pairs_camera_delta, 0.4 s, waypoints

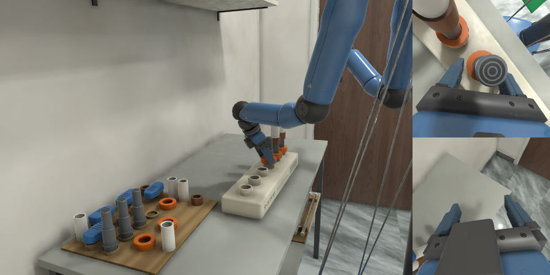R 543 -260 1583, -20 51 83, 94 -13 30, 94. L 242 81 1311, 48 81 34, 24 25 -94, 70. Base. Camera 542, -5 -96 -27

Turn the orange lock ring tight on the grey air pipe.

R: position x=+0 y=+0 z=+0 | L: position x=+5 y=+1 z=-5 rotation rx=-2.4 ry=-50.0 rz=-13.7 | base forward=+0 left=+0 turn_left=+0.0
